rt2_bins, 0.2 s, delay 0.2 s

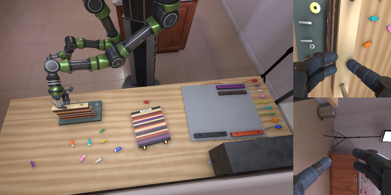R 359 -553 967, 62 -74 -26, 17 -20 97, 34, tips 0 -26 146, 12 25 146, -12 25 146. L 659 -199 1057, 25 12 -96, 87 40 28, 14, tips 0 16 144, 12 -15 145, -12 -15 144. Base. Camera 899 387 1923, -45 -15 -88, -32 95 0

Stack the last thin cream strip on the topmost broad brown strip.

0 128 128 128 128 128 128 186 128 128 128 128 128 128 128 128 128 128 128 128 128 128 128 206 128 131 128 128 125 129 128 125 129 128 128 128
